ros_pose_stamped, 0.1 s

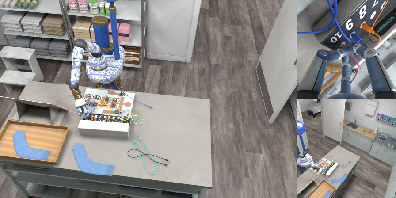R 665 31 77, 60 39 -70, 60 36 72, 0, tips 0 -3 142, 10 3 145, -10 2 145. Base. Camera 1869 646 1796, -64 -6 -76, -11 99 1
pose: {position: {x: 0.6648, y: 0.0310, z: 0.0772}, orientation: {x: 0.448, y: 0.804, z: 0.345, w: 0.182}}
gripper: {position: 0.0000}
thumb: {thumb_x: 0.0000, thumb_y: -0.0031, thumb_z: 0.1420}
index: {index_x: 0.0095, index_y: 0.0027, index_z: 0.1447}
middle: {middle_x: -0.0100, middle_y: 0.0022, middle_z: 0.1447}
base: {forward: 0.0000, left: 0.0000, turn_left: 0.000}

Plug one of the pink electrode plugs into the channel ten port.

pose: {position: {x: 0.6637, y: 0.0310, z: 0.0690}, orientation: {x: 0.450, y: 0.805, z: 0.343, w: 0.179}}
gripper: {position: 0.0323}
thumb: {thumb_x: 0.0000, thumb_y: 0.0164, thumb_z: 0.1268}
index: {index_x: -0.0245, index_y: -0.0143, index_z: 0.1147}
middle: {middle_x: 0.0241, middle_y: -0.0133, middle_z: 0.1146}
base: {forward: 0.0001, left: -0.0001, turn_left: 0.000}
